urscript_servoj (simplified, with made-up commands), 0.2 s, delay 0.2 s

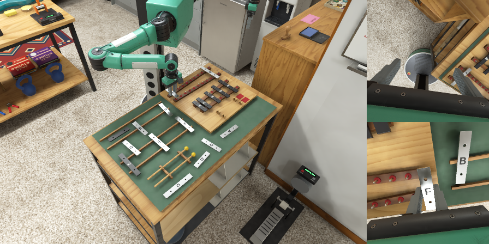R joints 95 122 -100 143 -97 88 48, 231 -490 81, 0 -1 -100, -46 -89 1, 23. L joints 112 22 -89 93 -69 98 -107, 549 33 309, 0 0 -100, 0 -100 0, 110. Torso joints 603. Base. Camera 644 -1478 1054, -22 62 -76, 94 33 0
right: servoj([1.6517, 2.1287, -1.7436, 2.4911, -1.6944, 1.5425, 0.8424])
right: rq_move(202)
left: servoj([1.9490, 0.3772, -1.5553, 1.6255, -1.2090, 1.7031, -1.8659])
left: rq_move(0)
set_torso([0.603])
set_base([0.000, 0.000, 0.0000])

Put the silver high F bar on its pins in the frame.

right: servoj([1.6490, 2.1157, -1.7539, 2.4835, -1.6923, 1.5330, 0.8481])
right: rq_move(221)
set_base([0.000, 0.000, 0.0001])
